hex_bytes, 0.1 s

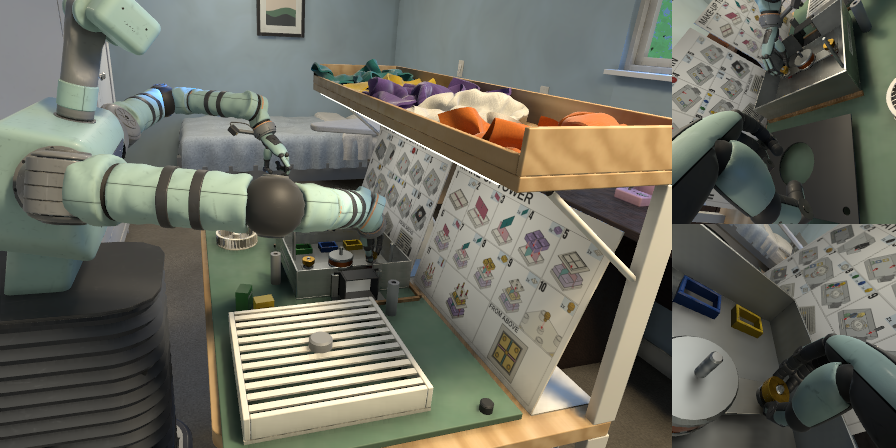R 102 474 1001, 7 98 16, 34 -18 92, 19, tips 10 27 104, 19 59 105, 3 58 104. L -147 374 1269, 1 100 0, -82 0 57, 19, tips 14 -17 90, 14 -61 92, 5 -36 62. Base. Camera 521, 2 37 93, 100 -4 0

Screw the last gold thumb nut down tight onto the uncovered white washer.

8008008007FF7CE8E8F408008008008008008008008008007FB800803800800800C27800800800800800800800800800800800800
